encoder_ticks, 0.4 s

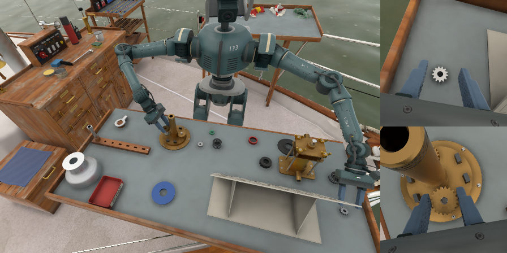R joints 96 65 -110 108 -70 53 -47, 440 -220 965, 8 49 -87, 99 -17 0, 39. L joints 83 60 -112 45 -36 24 -45, 636 594 942, 76 0 -65, -1 -100 -1, 47. Torso joints 438. Base. Camera 1048 118 1724, -63 -21 -75, -26 96 -5
3145,2791,792,3280,1251,2654,1511,39,2992,2734,774,2563,1633,2319,1530,47,438,0,0,2048

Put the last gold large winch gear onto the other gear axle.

3131,2790,788,3278,1243,2639,1507,33,2992,2735,774,2563,1633,2319,1530,47,438,0,0,2048
